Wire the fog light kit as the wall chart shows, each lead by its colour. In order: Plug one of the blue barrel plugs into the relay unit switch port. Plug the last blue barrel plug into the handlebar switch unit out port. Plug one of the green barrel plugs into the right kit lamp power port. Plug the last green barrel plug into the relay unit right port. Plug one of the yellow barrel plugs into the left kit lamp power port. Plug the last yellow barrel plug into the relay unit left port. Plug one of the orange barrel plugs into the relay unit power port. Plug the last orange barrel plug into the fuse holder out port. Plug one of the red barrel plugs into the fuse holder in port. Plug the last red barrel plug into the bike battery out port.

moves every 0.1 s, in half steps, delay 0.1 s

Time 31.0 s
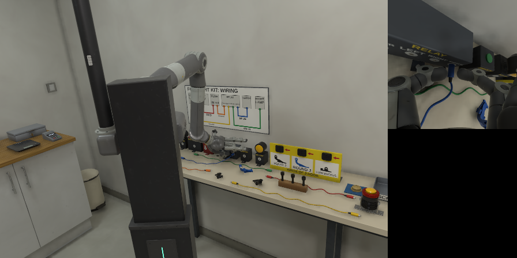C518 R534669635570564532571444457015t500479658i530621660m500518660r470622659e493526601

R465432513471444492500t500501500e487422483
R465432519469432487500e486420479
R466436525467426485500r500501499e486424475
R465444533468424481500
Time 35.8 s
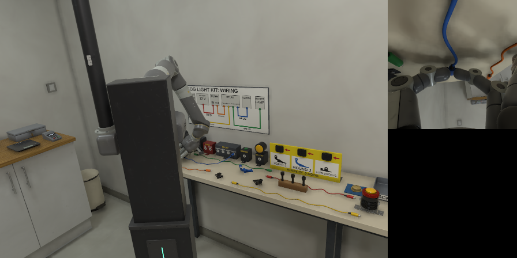C518 R461677654450579535432488428004t500484658i530612667m500512660r470613667e458534612

R563454489503516510500t500508496i500494503m500488494r500495503
R581456483501530514500i500493504m500488493r500492505
R597460478501542518500t500509495m500487492
R604464473502550520500i500493504m500486492r500493504
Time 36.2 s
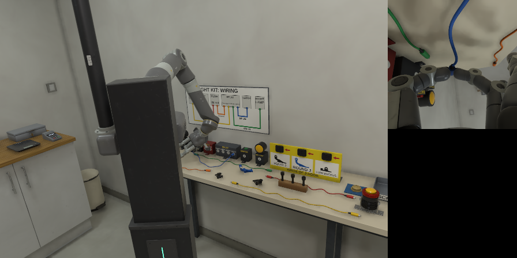C518 R476667652451575544421484440004t500484658i530605671m500512660r470605671e469526609

R606466469500556520500t500510494i500494503m500485491r500495502e586476467
R603470463498560520500e573476466
R601476456496562518500m500484490
R598484450491560517500t500511494i500501499m500483490r500501500
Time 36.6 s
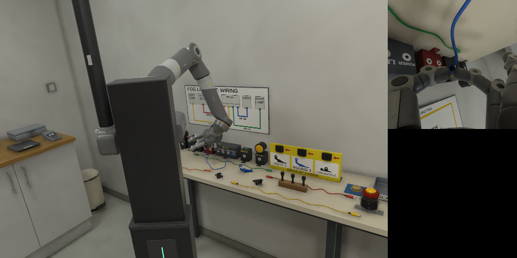C518 R503659643467569565406468486004t500484658i530598675m500512660r470599674e492519599

R598494446490558519500t500511493i500503498m500482489r500502499
R598504442490556519500t500512493r500502499
R593510438494552519500t500512492i500503499m500481488
R591518434496550518500t500513492i500501500
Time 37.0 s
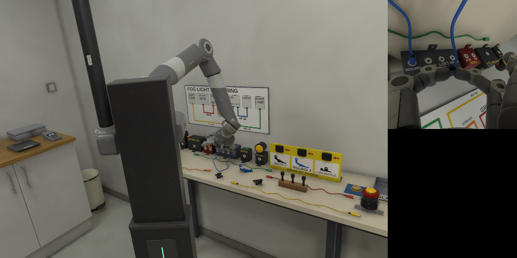C518 R522659632484570569413457524004t500484658i530601673m500512660r470601673e502517593

R581528435499544516500m500480487
R569536440501536512500
R556540453503524508500t500514491i500498501m500478486r500499501e544544474
R544540468502514504500e531544483
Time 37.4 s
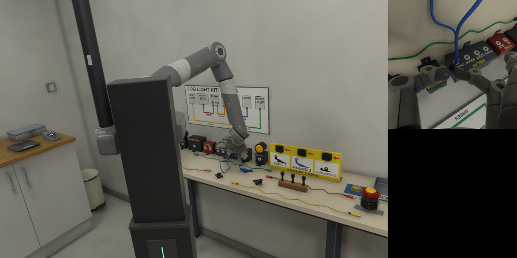C518 R540666618498569572430447549004t500484658i530602673m500512660r470601673e516522583

R529536488500508500500t500515490i500497501m500477485r500497501
R518528501t500514491i500497501m500478486
R508514503t500513492i500496502m500480488r500497501
R502504502t500510494i500495503m500485491r500495502
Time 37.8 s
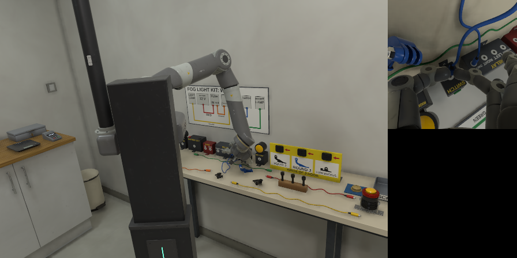C518 R546673616501569572433446552004t500484659i530598675m500512660r470598675e521531581

R500500500t500508495m500488493
Ri500497501
Ri500499500r500499501
hold
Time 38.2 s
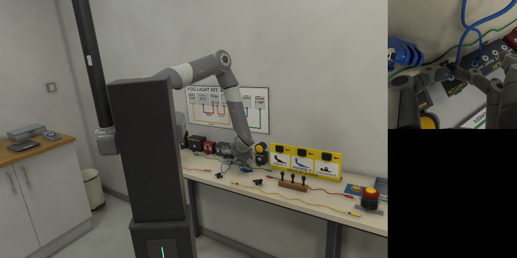C518 R546673616501569572433447552004t500484659i530593677m500512660r470594676e521531581

hold
hold
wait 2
R500500502
R505502510502500498500
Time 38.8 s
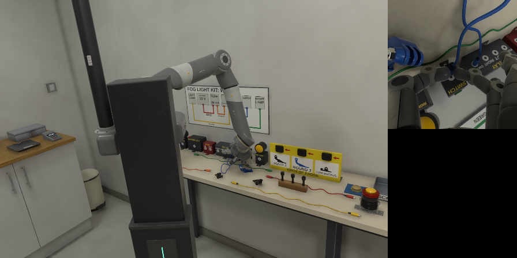C518 R546673616501569572433447552004t500484659i530594677m500512660r470594677e521531581

R509502517506502498500
R512502521
R514500519
R509500513
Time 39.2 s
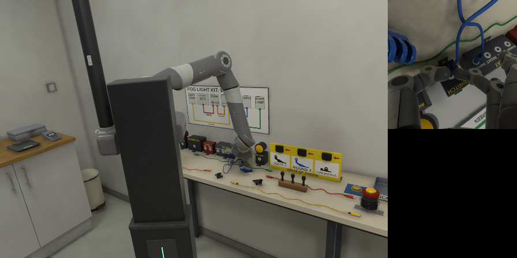C518 R549674620503567574433446551004t500484659i530594677m500512660r470594677e521532581

R507500509
R504500506
R504498506t500509495i500501500m500486492r500501499
R504498506t500511493m500484490
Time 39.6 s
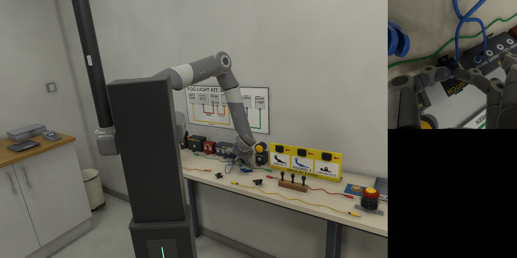C518 R550674622503567574433446551004t500484658i530594677m500512661r470594677e521533581

R505498508t500512492m500482488
R505498508t500514491m500479486
R505498508t500515490m500477484
R505498510t500517489m500475482
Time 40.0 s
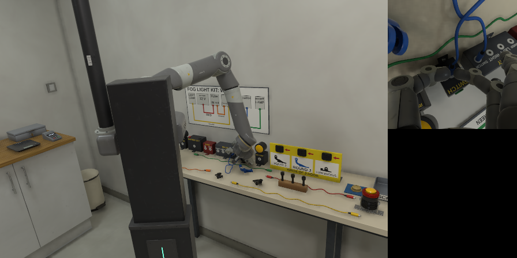C518 R550674622503567574433446552004t500484658i530595677m500512660r470595676e521533581

R505498510
R512496519
R518496529
R518496527
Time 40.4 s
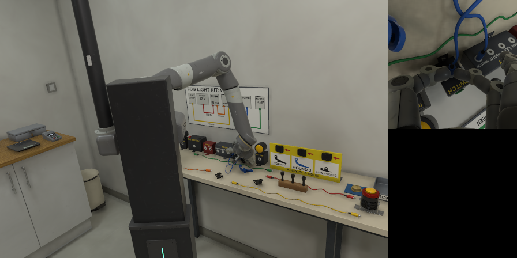C518 R551674623503568574434446552004t500484658i530595677m500512660r470595676e521533582

R512496519
hold
hold
R500498504
R498500500
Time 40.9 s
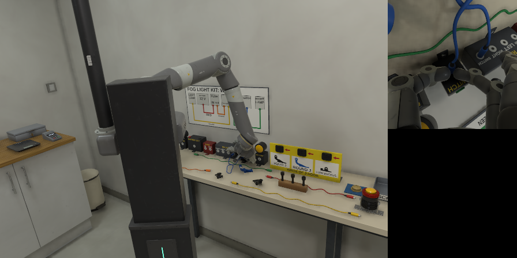C518 R552673624503568574434446552004t500484659i530595677m500512660r470595676e521533582

R498500498
Rt500513492m500481488
Rt500505497m500493496
R498500500t500499500m500501500
R500500502t500498500m500502500
Rt500496500m500504500
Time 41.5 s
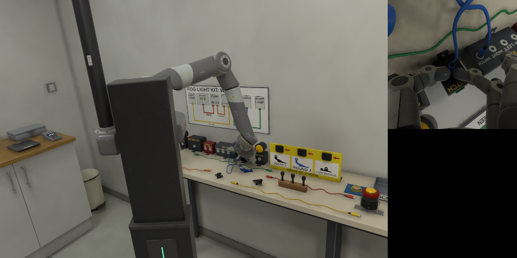C518 R552673624503567574433446551005t500484659i530595677m500512660r470595676e521533582

Rt500495500m500505500
Ri500515492m500505500r500514493
Rt500498499i500522487r500517491
Ri500522486r500520488
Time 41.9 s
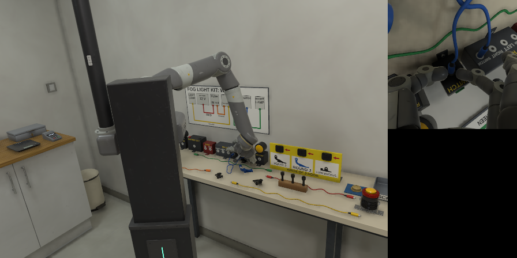C518 R552673625503567574433446551014t500479659i530602673m500517660r470602673e521533582

R500496496t500498500i500514489m500503500r500517488
R497482486t500495500i500510492m500506500r500513490
R492462477m500505500
R473442484498496498500i500504497r500504497
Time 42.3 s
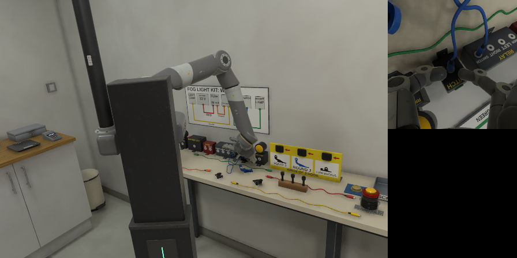C518 R551669622503567574433446551023t500476658i530623658m500522660r470622659e521528581

R450432502496490494500i500501499
R426438530495480490500r500501499
R408452552495474486500
R401468562497470482500i500501499e418462549
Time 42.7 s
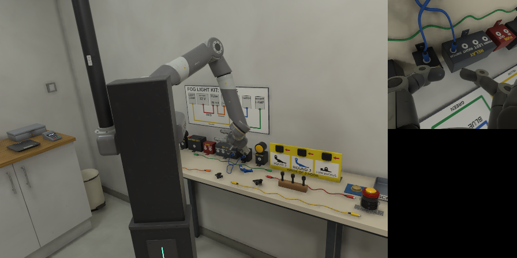C518 R539657625499569572425452545025t500474658i530624658m500523660r470624657e513517584

R399480567500468480500e418478549
R397490567504466478500e423492544
R399498565506466477500e425500542
R399506565500464478500
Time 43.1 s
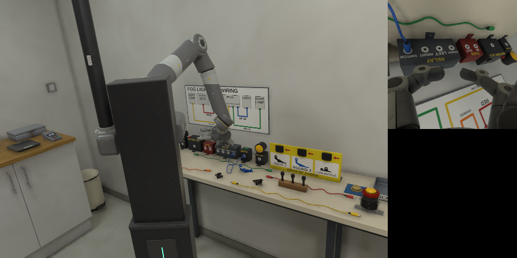C518 R516653640493569572409466524026t500474658i530625657m500523660r470625657e495511594

R399516567494460480500
R401528564488460481500
R407538560486464481500
R420546553489470485500
